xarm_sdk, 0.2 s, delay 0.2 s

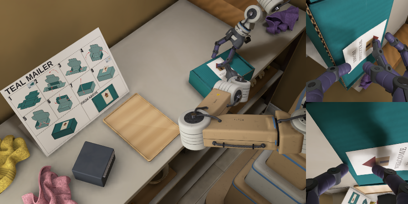R 478 -10 91, 23 50 -83, -90 44 2, 36, tips 0 -21 146, 0 31 148. L 381 33 102, 47 -64 -61, 70 -15 70, 17, tips 0 17 146, 0 -17 146. Base. Camera 7 889 1150, 39 -43 -81, -73 -69 1
right.set_servo_cartesian([477.6, -9.8, 91.1, 178.7, 33.7, -116.9])
right.set_gripper_position(242)
right.move_thumb(0.0, -21.2, 146.4)
right.move_index(0.0, 31.3, 148.2)
left.set_servo_cartesian([380.7, 33.4, 101.9, 131.0, 22.0, 54.7])
left.set_gripper_position(113)
left.move_thumb(0.0, 16.7, 146.4)
left.move_index(0.0, -16.7, 146.3)
base.move(0.0, 0.0, 0.0)

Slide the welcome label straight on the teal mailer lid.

right.set_servo_cartesian([481.2, -14.9, 75.6, 181.5, 32.4, -116.1])
right.set_gripper_position(127)
right.move_thumb(0.0, -21.3, 146.6)
right.move_index(0.0, 0.0, 142.8)
left.set_servo_cartesian([380.6, 33.5, 102.3, 131.1, 22.0, 54.7])
left.set_gripper_position(111)
left.move_thumb(0.0, 16.6, 146.4)
left.move_index(0.0, -17.1, 146.4)
base.move(0.2, 0.0, 0.0)
